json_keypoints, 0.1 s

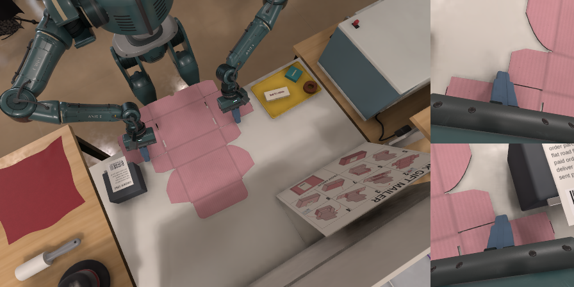R 478 -237 878, 50 -21 -84, -16 -98 14, 0. L 514 154 875, 50 -4 -86, -6 -100 2, 0. Base. Camera 845 -88 1826, -29 11 -95, 48 87 -4
{"right": {"points": [417.5, -211.9, 979.1, 479.2, -226.8, 876.8, 476.1, -246.3, 879.7]}, "left": {"points": [453.5, 159.1, 978.9, 513.5, 143.8, 875.6, 514.7, 163.7, 875.3]}, "base": [0.0, 0.0, 0.000]}

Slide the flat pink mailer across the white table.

{"right": {"points": [414.3, -201.0, 996.5, 470.6, -212.8, 890.7, 467.6, -233.3, 893.4]}, "left": {"points": [469.8, 172.1, 992.0, 518.4, 149.6, 884.1, 517.7, 169.8, 881.6]}}
